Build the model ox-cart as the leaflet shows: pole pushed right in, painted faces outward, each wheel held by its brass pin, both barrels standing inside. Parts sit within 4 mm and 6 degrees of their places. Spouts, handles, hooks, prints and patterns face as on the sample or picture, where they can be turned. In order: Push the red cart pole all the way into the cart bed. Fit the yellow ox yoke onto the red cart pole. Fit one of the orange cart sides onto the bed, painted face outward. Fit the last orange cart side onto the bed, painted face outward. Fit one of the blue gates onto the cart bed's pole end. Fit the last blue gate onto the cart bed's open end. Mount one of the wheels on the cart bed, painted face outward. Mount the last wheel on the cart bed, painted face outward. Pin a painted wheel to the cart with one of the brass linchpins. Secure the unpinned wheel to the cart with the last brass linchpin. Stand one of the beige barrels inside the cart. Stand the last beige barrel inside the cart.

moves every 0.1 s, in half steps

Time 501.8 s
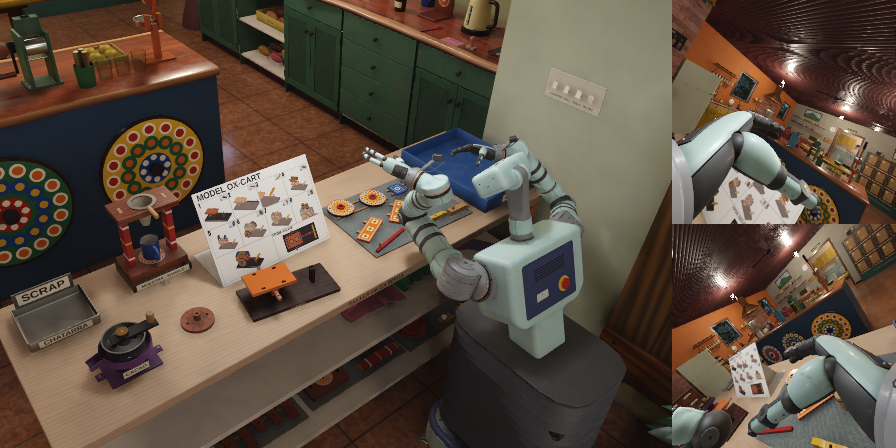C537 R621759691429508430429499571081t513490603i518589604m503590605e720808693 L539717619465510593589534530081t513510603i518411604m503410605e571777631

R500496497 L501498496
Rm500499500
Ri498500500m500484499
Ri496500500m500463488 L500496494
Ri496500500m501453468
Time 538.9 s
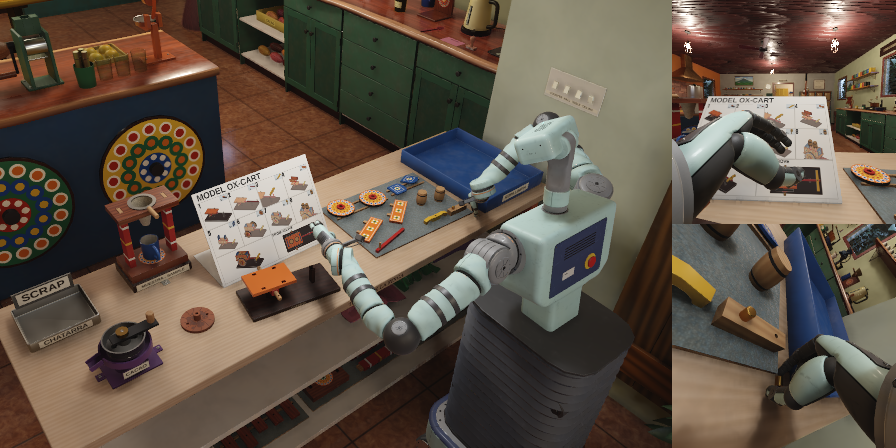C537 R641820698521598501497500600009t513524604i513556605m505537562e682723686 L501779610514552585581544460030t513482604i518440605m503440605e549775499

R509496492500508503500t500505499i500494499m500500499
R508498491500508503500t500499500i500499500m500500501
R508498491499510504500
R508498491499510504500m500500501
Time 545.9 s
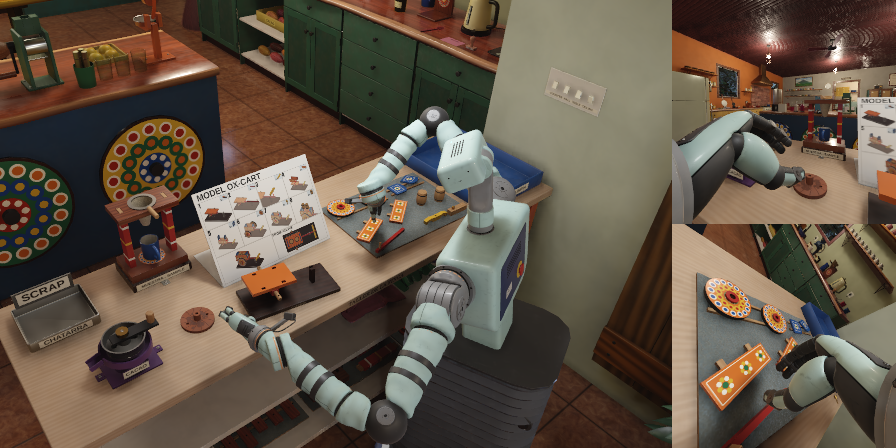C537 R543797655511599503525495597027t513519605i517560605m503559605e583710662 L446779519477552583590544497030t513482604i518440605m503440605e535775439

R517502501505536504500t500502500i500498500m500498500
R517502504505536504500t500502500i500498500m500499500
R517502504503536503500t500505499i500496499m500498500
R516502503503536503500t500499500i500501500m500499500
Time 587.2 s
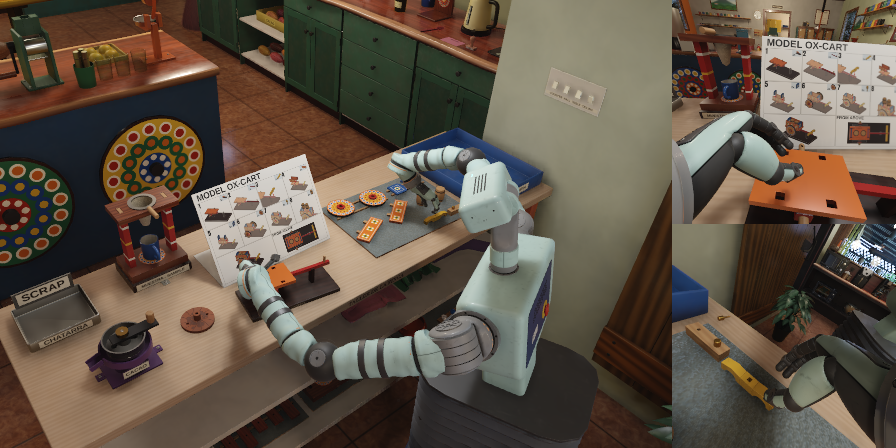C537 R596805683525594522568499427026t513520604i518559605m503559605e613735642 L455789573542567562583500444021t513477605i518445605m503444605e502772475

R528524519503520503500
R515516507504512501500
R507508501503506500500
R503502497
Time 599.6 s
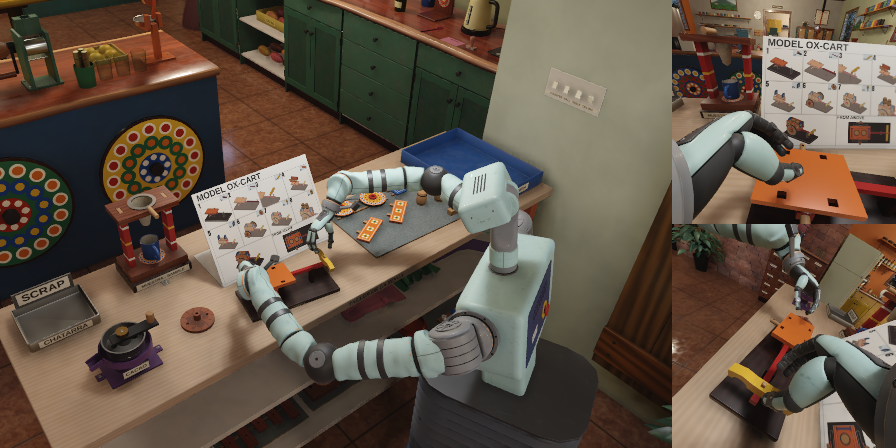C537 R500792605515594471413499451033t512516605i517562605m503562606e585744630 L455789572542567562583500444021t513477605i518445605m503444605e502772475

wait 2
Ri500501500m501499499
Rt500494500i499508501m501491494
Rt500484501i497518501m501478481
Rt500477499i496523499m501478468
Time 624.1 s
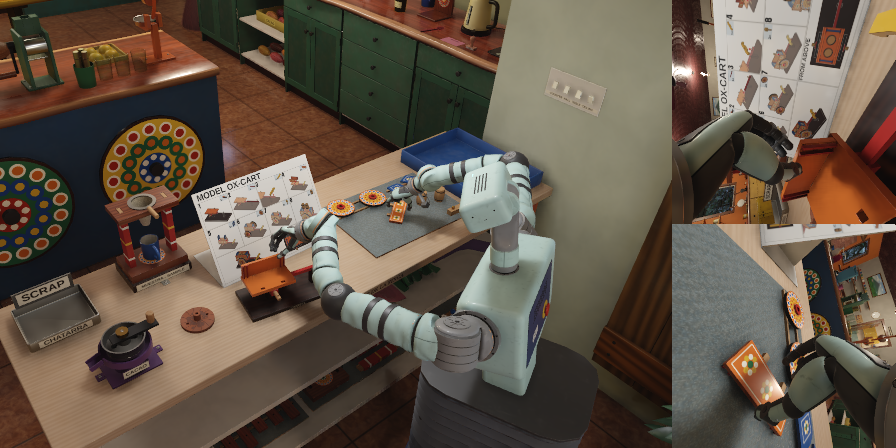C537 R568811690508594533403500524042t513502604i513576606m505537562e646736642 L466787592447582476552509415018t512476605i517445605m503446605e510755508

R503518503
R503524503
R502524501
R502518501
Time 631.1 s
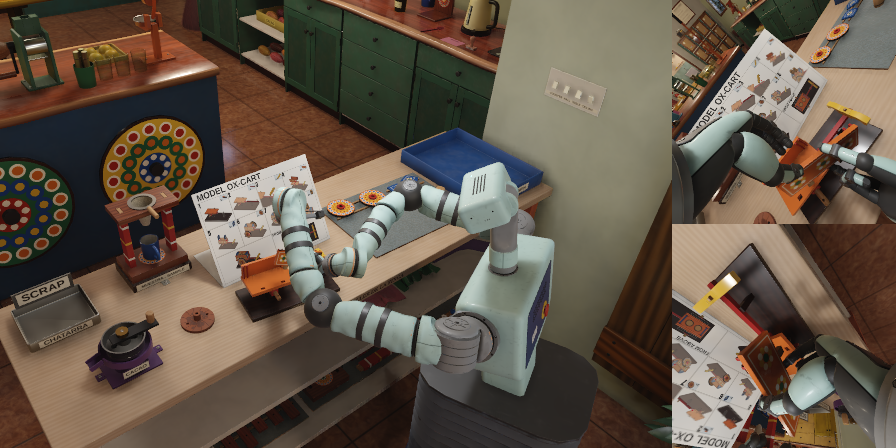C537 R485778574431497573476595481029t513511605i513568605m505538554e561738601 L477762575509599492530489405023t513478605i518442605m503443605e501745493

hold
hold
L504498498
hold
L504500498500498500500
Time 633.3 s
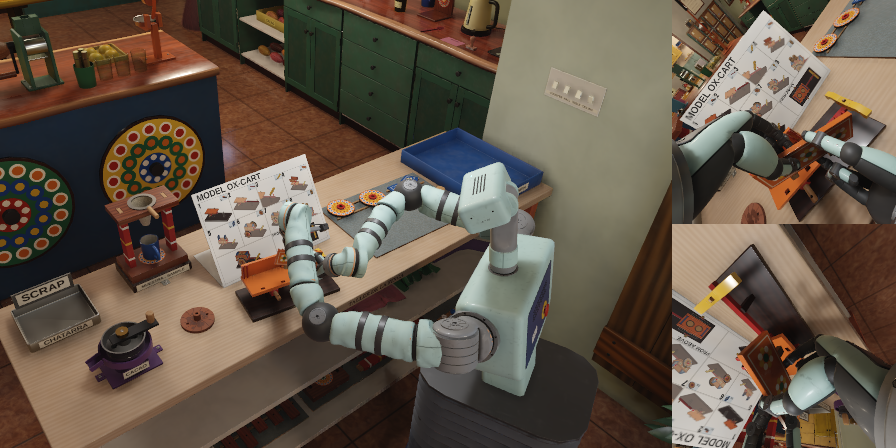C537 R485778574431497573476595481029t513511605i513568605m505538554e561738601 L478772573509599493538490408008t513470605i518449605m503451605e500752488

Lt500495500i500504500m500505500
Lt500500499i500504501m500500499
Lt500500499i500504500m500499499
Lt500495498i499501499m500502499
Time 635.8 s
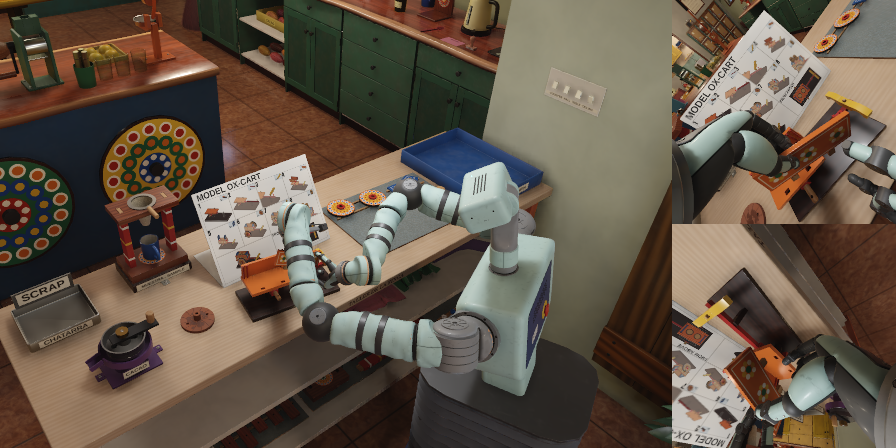C537 R495777566431498572478596482041t513502605i513576605m505536562e560736598 L477772573510599493538490408003t513468605i518452606m504453606e500752488

R548476517506498481500 L474496499509494492500
R558480555511498472500 L454504489515490486500
R562486582513498466500 L440516481520488483500
R560492593513496464500 L433526477521488481500
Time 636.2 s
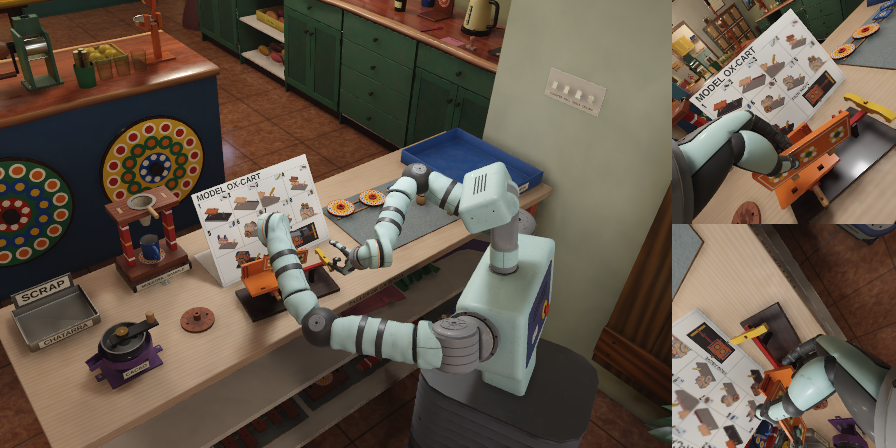C537 R507774579429507570500599489041t513502605i513576605m505536562e566729608 L466774571521597507544497410003t513468605i518452606m504453606e500755487

R556496595513496464500 L443534478519490484500
R554500596513498464500 L463536484515492489500
R554502596514498465500 L482536490509494492500
R553502598514496465500 L497532495
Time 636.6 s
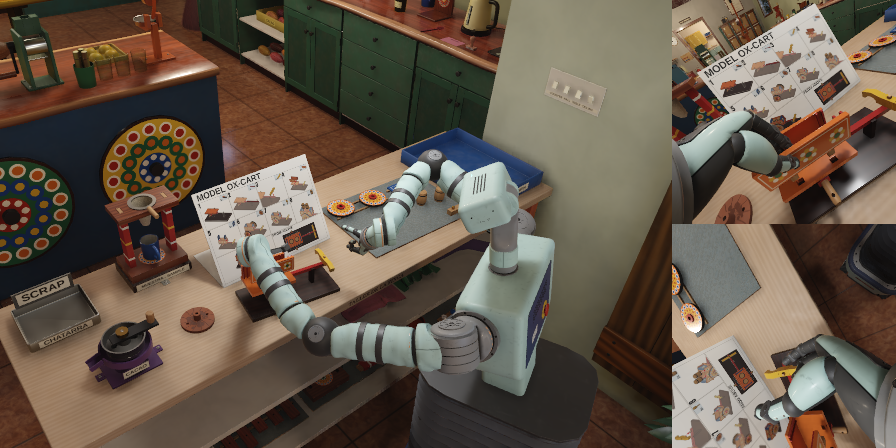C537 R518776600430519569527596500041t513502605i513576605m505536562e579725622 L459783568529594517548501412003t513468605i518452606m504453606e500760485

R550502598513496464500 L504524498
R550504598513496464500 L504514501
R550506598514496465500 L503506500
R549506597514498465500
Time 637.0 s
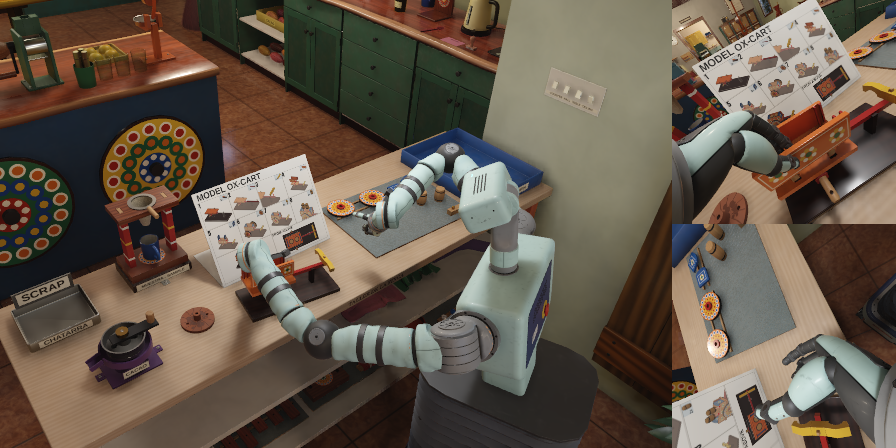C537 R528777619434530569549587509041t513502605i513576605m505536562e594725632 L459787569529594517548501412003t513468605i518452606m504453606e501763484

R547506596513498464500
R547504596514496465500
R549506594514496465500
R547506596513496466500
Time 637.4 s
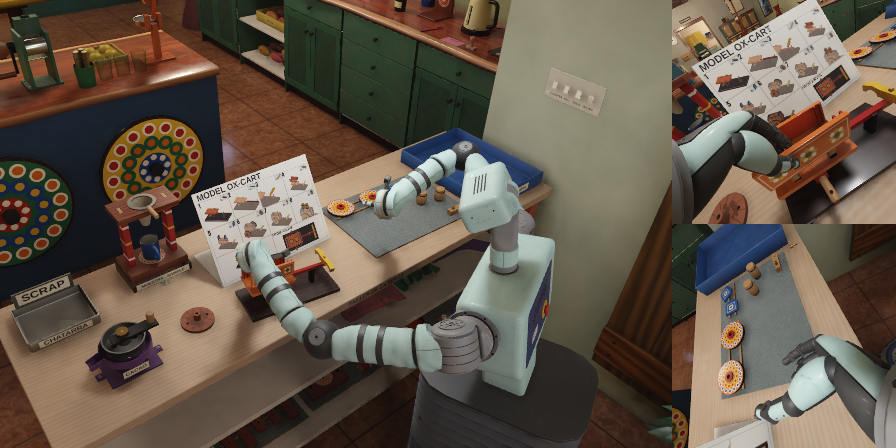C537 R540780643442541570572566520041t513502605i513576605m505536562e606726638 L459787569529594517548501412003t513468605i518452606m504453606e501763484

R547508596513496466500
R547506596514496468500
R546506594514496468500
R547508593512496468500
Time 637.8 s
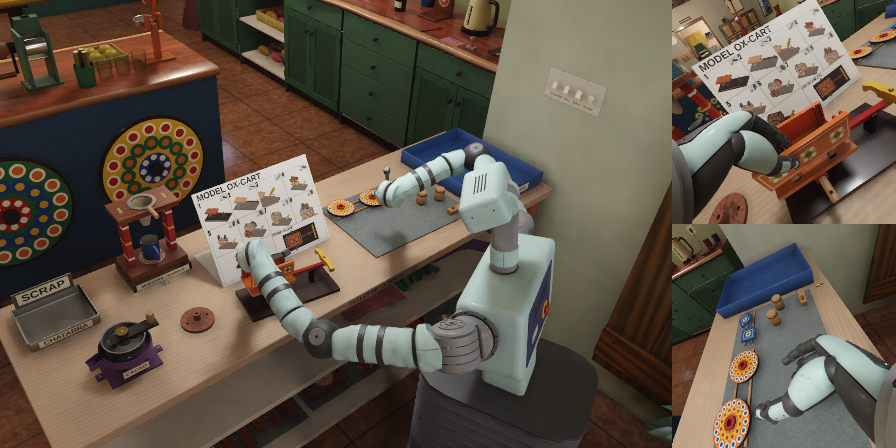C537 R549782663450547573584547527041t513502605i513576605m505536562e616729641 L459787569529594517548501412003t513468605i518452606m504453606e501763484

R547508593513496469500
R546506594515496470500
R546506594512496471500
R544508593511496472500
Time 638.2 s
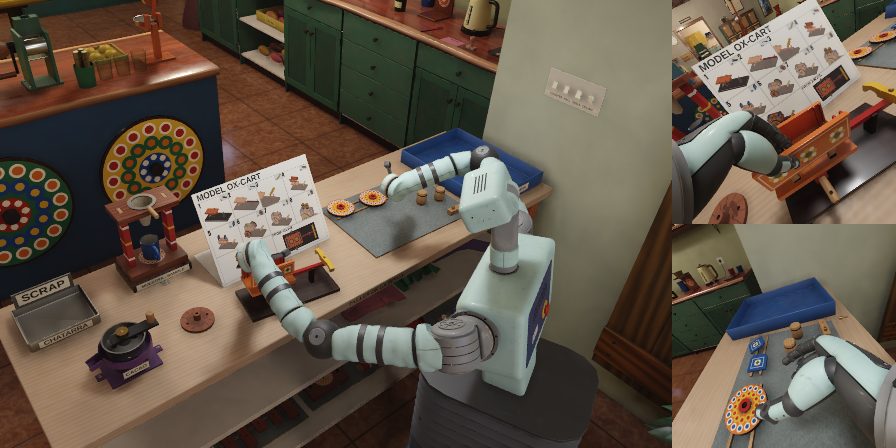C537 R561785687461553576592520533041t513502605i513576605m505536562e623732643 L459787569529594517548501412003t513468605i518452606m504453606e501763484

R544508593512496474500
R544508593512496474500
R541506582509496477500
R531502563509496484500
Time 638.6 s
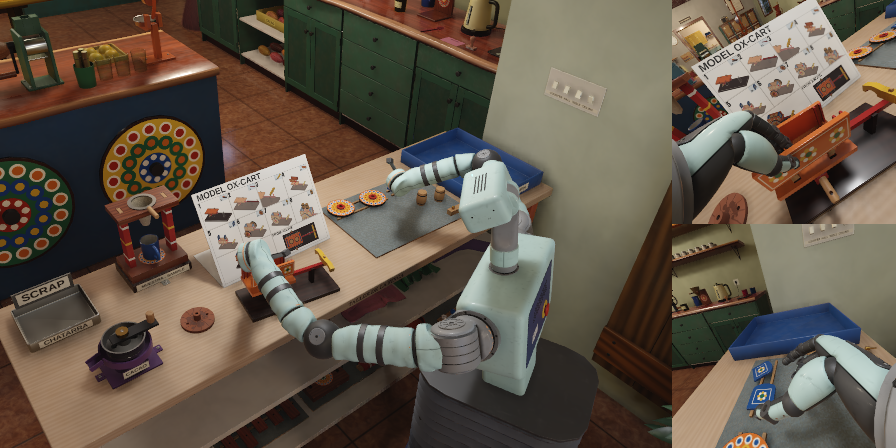C537 R571788707470554578593499537041t513502605i513576605m505536562e626736643 L459787569529594517548501412003t513468605i518452606m504453606e501763484

R520500544508498488500
R512500523
R505498507503500497500
hold
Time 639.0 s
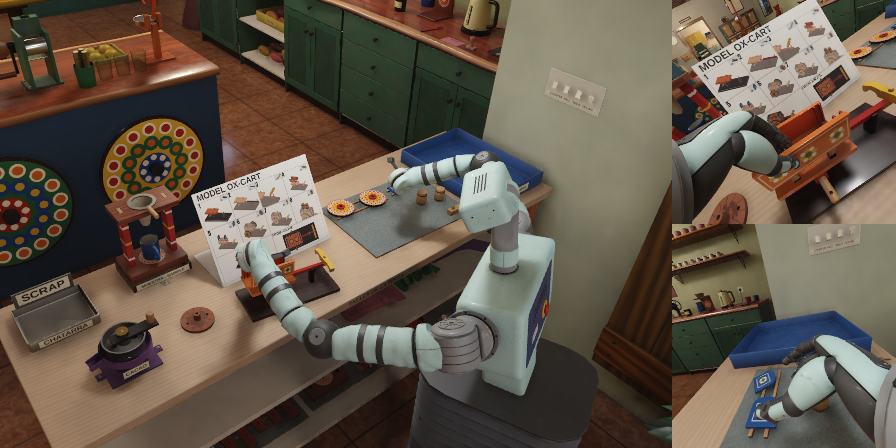C537 R573788712472553580593494537041t513502605i513576605m505536562e626737644 L459787569529594517548501412003t513468605i518452606m504453606e501763484

R500496497
hold
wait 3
R500494494 L501496496
R498494493
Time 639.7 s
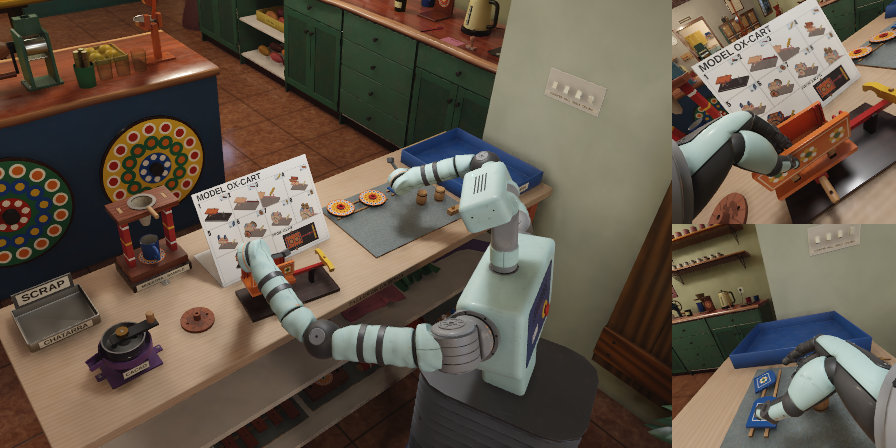C537 R573788712472553580593494537041t513502605i513576605m505536562e625737644 L459787569529594517548501412003t513468605i518452606m504453606e501763484

hold
hold
L501496496501502498500
L501498496504506498500
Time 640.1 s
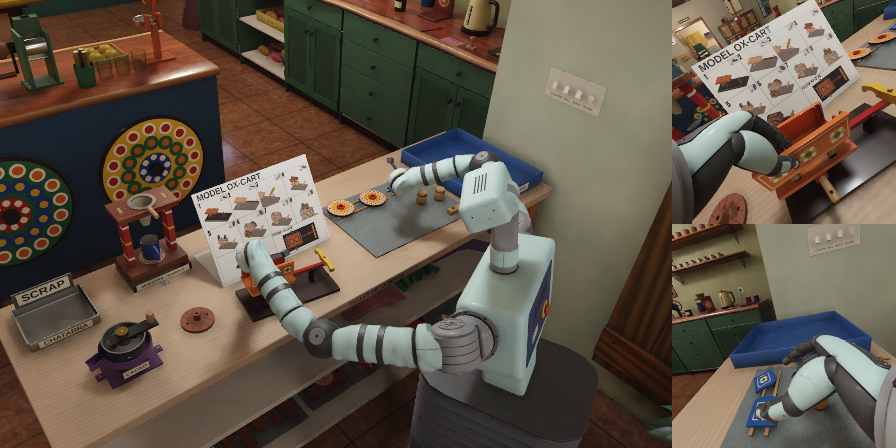C537 R573788712472553580593494537041t513502605i513576605m505536562e625737644 L459786569530594517547501412003t513468605i518452606m504453606e501763484

L501502496507508498500
L501504496
L501506496
L501506496
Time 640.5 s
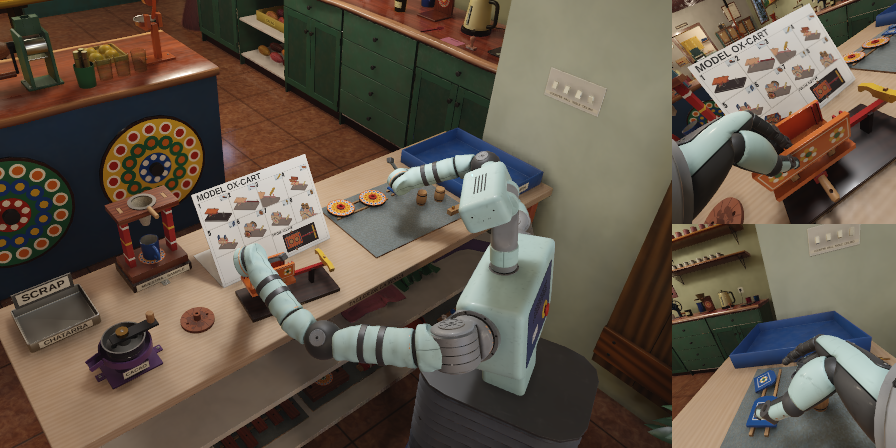C537 R572788712472553580593494537041t513502605i513576605m505536562e625737644 L459788569531593519545503411003t513468605i518452606m504453606e501764485

L501504496
L503502497
hold
hold
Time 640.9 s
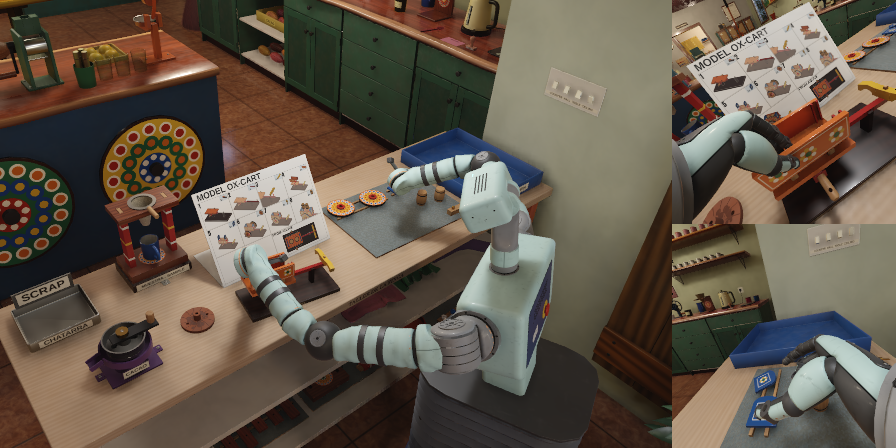C537 R573788712472553580593494537041t513502605i513576605m505536562e625737644 L459789568531593519545503411003t513468605i518452606m504453606e501764485

L503506497501502498500t501490497i500505498m500505497
L501514496t501486495i499508497m500507497
L500514497t501484494i499509496m500507497
L501512498
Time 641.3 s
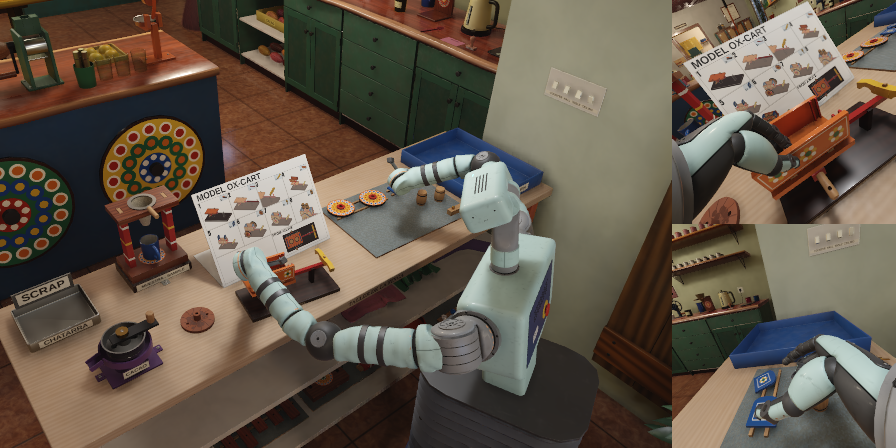C537 R573788712472553580593494537041t513502605i513576605m505536562e625737644 L459791569532593519544503410002t513468605i518453605m504453605e502765485

hold
hold
hold
L503504497499502502500t501484494
L503504497497502503500t501483493i500509496m500507496
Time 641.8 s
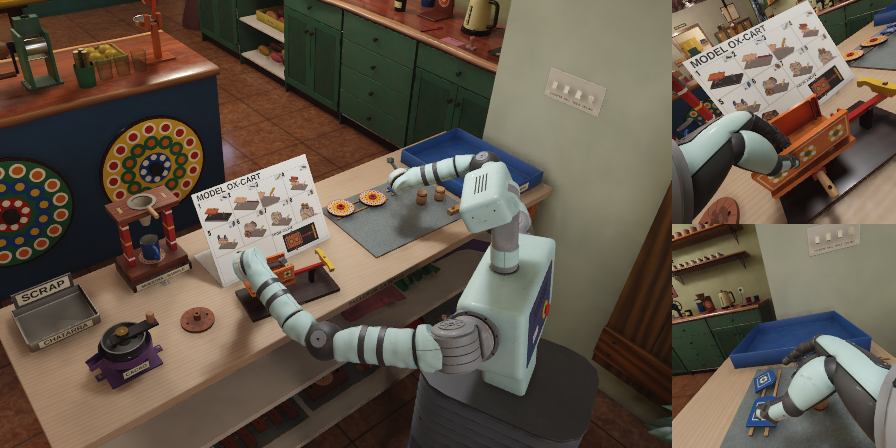C537 R573788712472553580593494537041t513502605i513576605m505536562e625738644 L459791568531593519543503410002t513468605i518452605m504453605e502765485

L504504498499500504500
L504504498500500503500
L503504497
hold
hold
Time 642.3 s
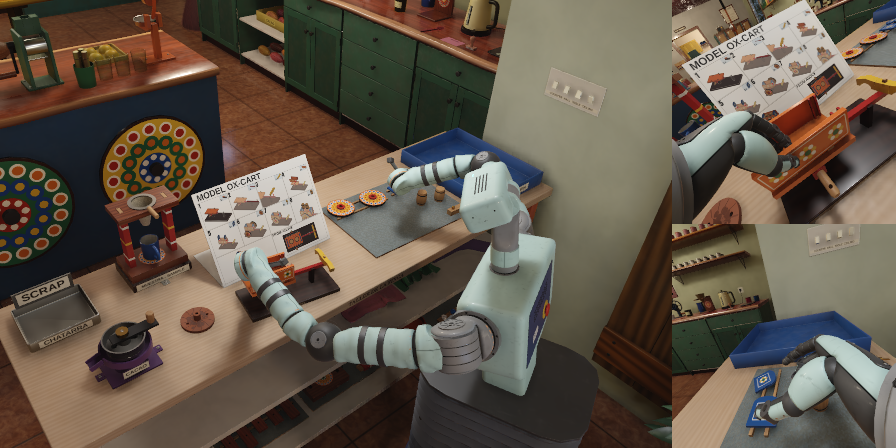C537 R573788712472553580593494537041t513502605i513576605m505536562e625738644 L459792569529594518543504410002t513467605i519452605m503454604e502766485

L503506497499502502500
L503508497
L503508497499502502500
L503510497
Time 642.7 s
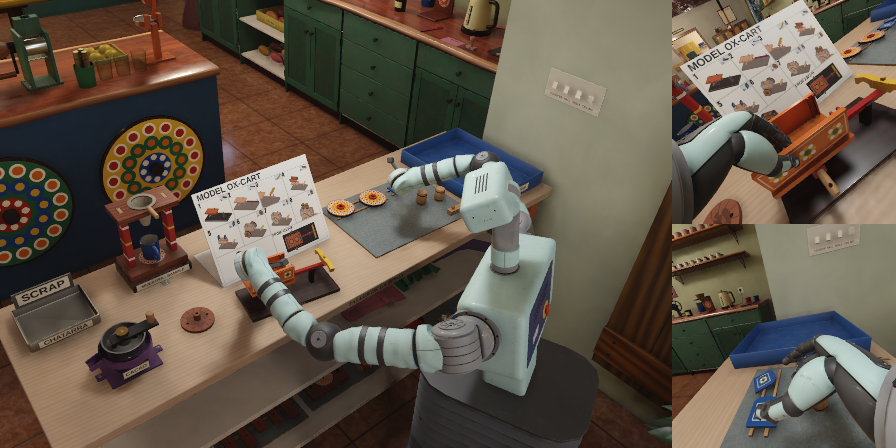C537 R573788712472553580593494537041t513502605i513576605m505536562e625738644 L459792568528594517542504409002t514467605i519452605m503454604e502766485

L501508498499500502500t499484494i498509497
hold
hold
R500482494 Lt499488496i500507498m501505498
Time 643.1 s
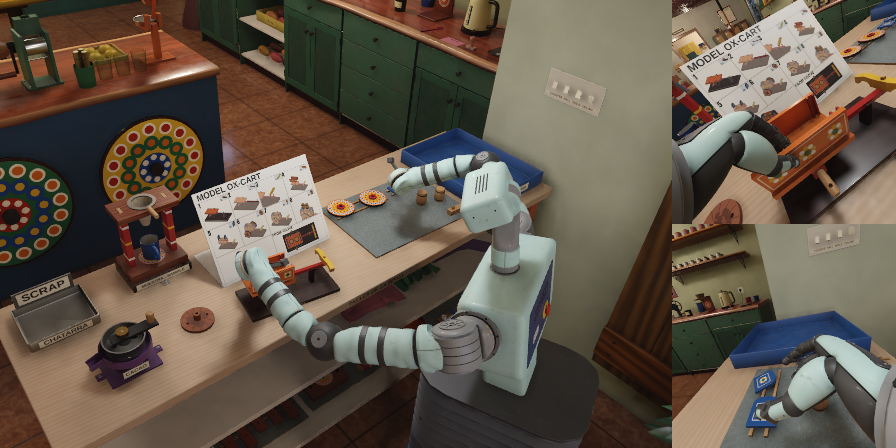C537 R573788712472553580593494537041t513502605i513576605m505536562e625738644 L459792569528595517542504409002t513468605i517452605m503454604e502766485

R499468486 L501506496t500496499i500502499m500502499
R500468460 L498496493t500501500i500499500m500499500
R497472432 L494482492i500498500m500499500
R499482415 L492464491t500501500i500498500m500498500
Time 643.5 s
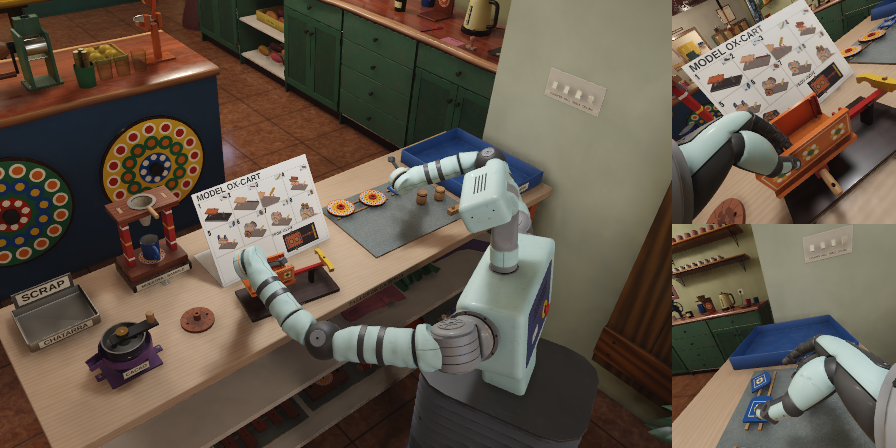C537 R572782704472553580593494537041t513502605i513576605m505536562e628734643 L458791568528595517542503409006t514470605i518451605m503452605e502765485

R501496406500500500500 L492452488t500502500i500498500m500498500
R501504406e490490499 L503450481t500507499i500494500m500494500
R500508413 L518450473t499506499i500496500
R500508429 L534458458
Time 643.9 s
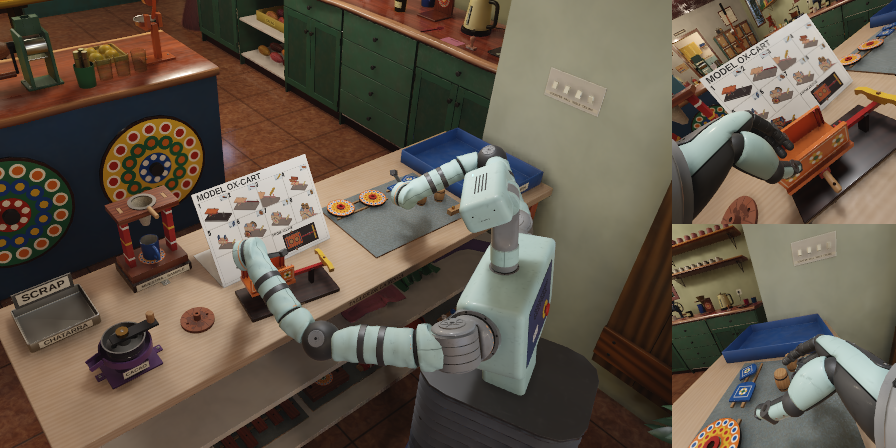C537 R572784682471553580592494538041t513502605i513576605m505536562e628732643 L459780564528595517542504409016t513475604i518446605m503447605e500761482

R500506448 L544466445
R500500469 L540474450
R501498483 L530484462
R501500493 L519490477
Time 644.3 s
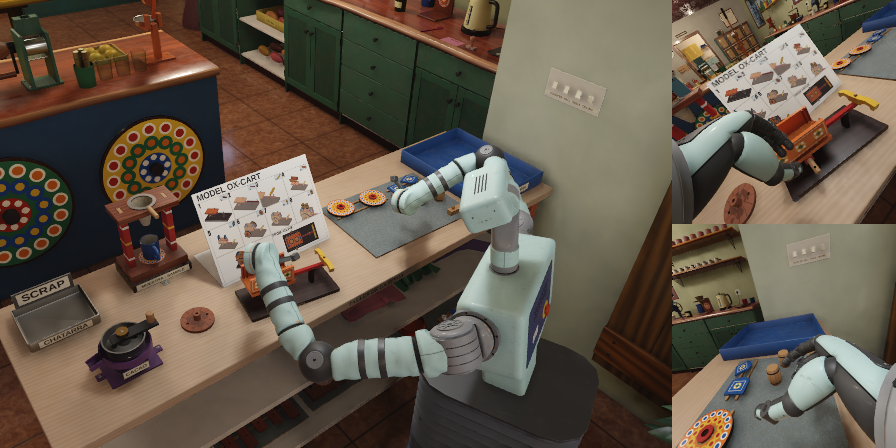C537 R572784676472553580593494537041t513502605i513576605m505536562e626731643 L467775554527595517542504409018t513476604i518446605m503446605e499763468

R500500497 L510494488
hold
hold
hold
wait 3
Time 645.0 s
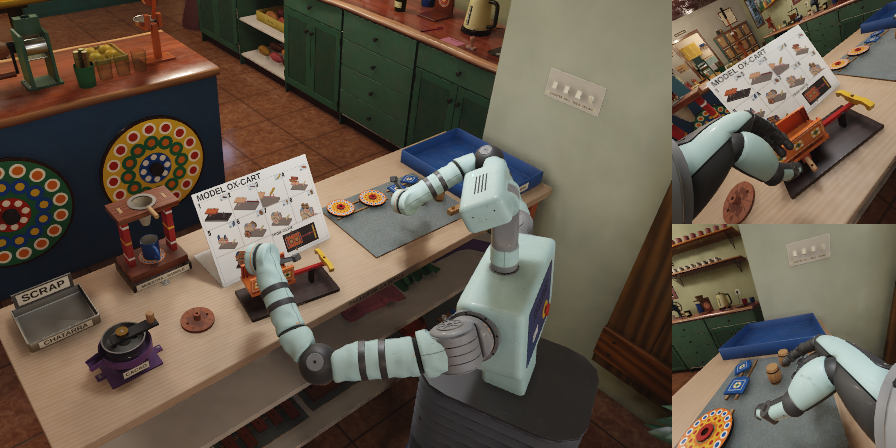C537 R572785676472553580593494537041t513502605i513576605m505536562e626731643 L467775553528595517542504409018t513476604i518446605m503446605e499763467

R503498500
hold
hold
hold
B501498499
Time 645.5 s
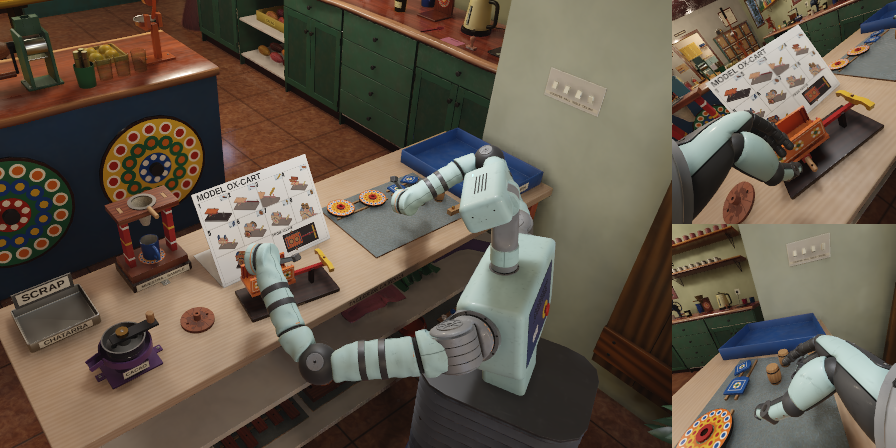C537 R572785677472553580593494537041t513502605i513576605m505536562e626732643 L467775553528595517542504409018t513476604i518446605m503446605e499763467

B503491495
B507482489
B510473483
B513464477
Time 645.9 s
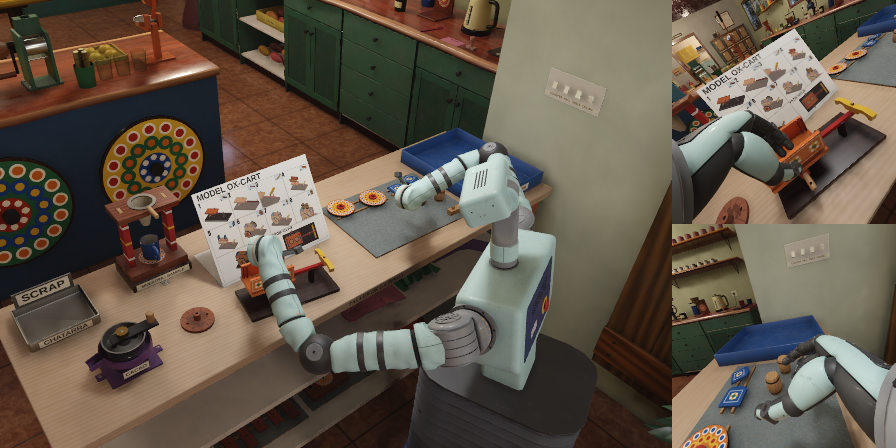C537 R578784685474553581594493534041t513502605i513576605m505536562e632732650 L470775565529594516539504408018t513476604i518446605m503446605e499763479

R505502507 B516456473
B519449469
B520444466
B521441464
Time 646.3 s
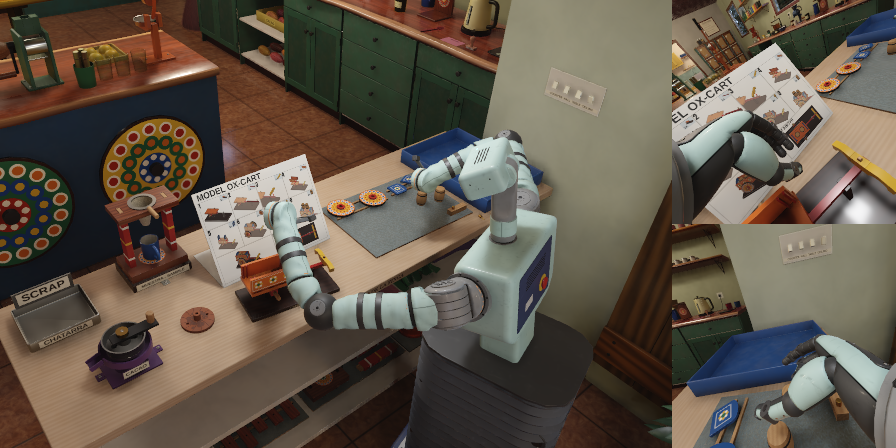C537 R600785712482553583597494525041t513502605i513576605m505536562e649732672 L480775603530594513530504405018t513476604i518446605m503446605e501763513

B522439462
B522438461
B522438462
B521440464
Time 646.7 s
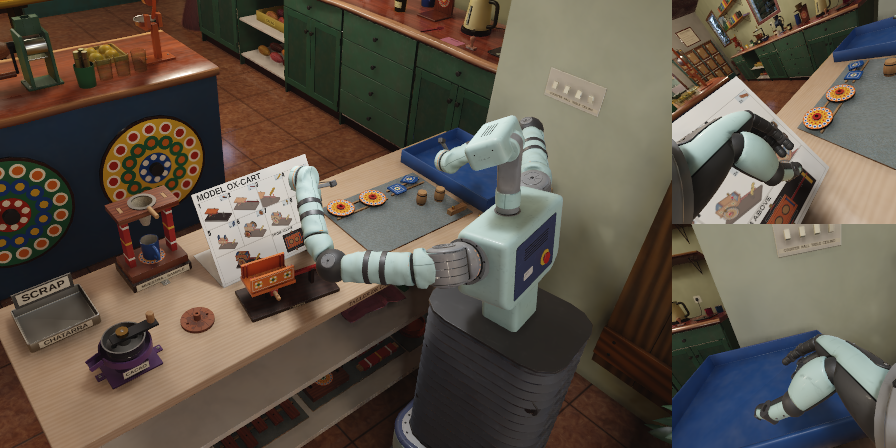C537 R630785742492553584599494514041t513502605i513576605m505536562e674731696 L498775648531595509519504402018t513476604i518446605m503446605e508763556

B520444466
B518450469
B516456472
B513464477
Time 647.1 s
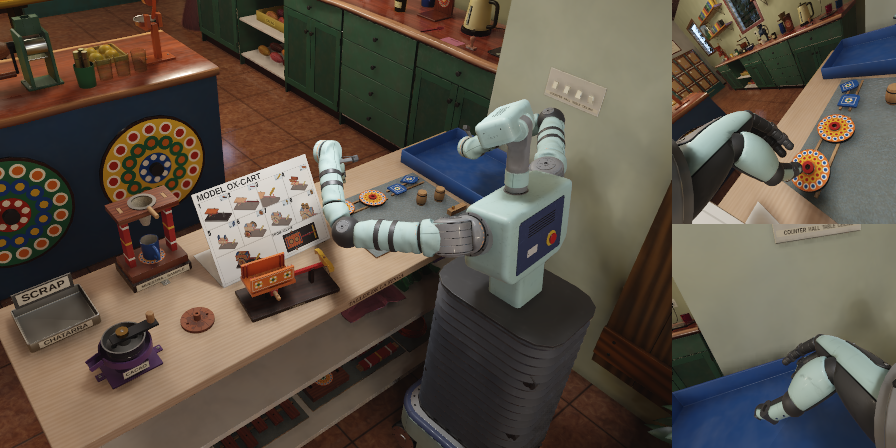C537 R658785764500553585600494504041t513502605i513576605m505536562e697731713 L518775683532595506509503400018t513476604i518446605m503446605e518763590

B510472483
B507481488
B504491494
hold
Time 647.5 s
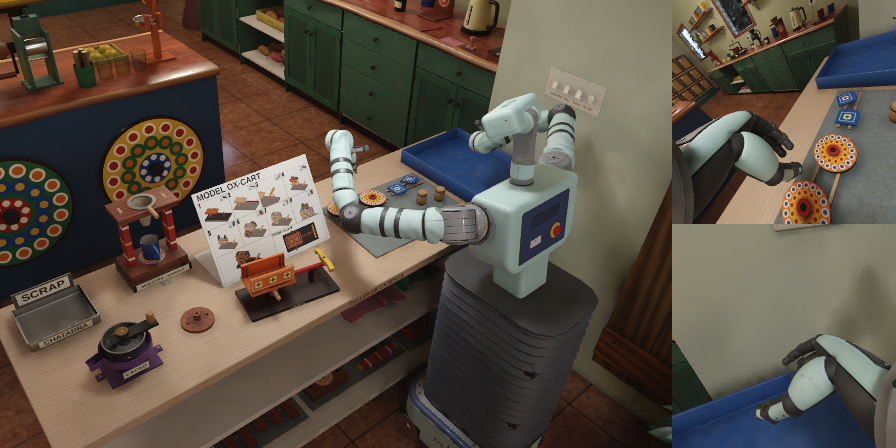C537 R669785771503553584600494500041t513502605i513576605m505536562e707731720 L526775696532595505505503400018t513476604i518446605m503446605e522763603

hold
hold
hold
hold
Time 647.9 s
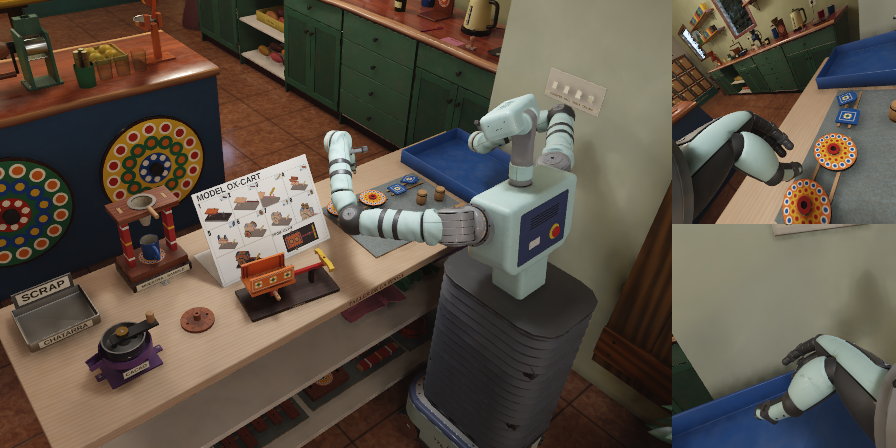C537 R669784771503553585600494500041t513502605i513576605m505536562e706731719 L525775695532595505505504400018t513476604i518446605m503446605e523763603

hold
hold
hold
hold
